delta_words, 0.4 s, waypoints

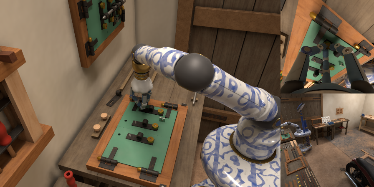R -2 694 770, 0 100 0, 97 0 -25, 11, tips 0 -11 146, 10 10 148, -14 2 148. Base. Camera 1557, -1 64 77, 100 1 0

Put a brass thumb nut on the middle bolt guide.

R up 1 close 3t500500500i501496499m504503499 B500500500
